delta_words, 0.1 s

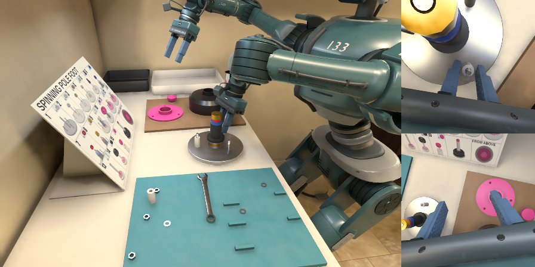R -96 211 876, -42 86 -28, -56 0 83, 71. L 77 428 753, -28 95 -15, -48 0 88, 26. Base. Camera 477, 0 52 86, 100 0 0

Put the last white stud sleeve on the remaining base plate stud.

R right 0 L left 1 up 45 near 3 tipaway 0
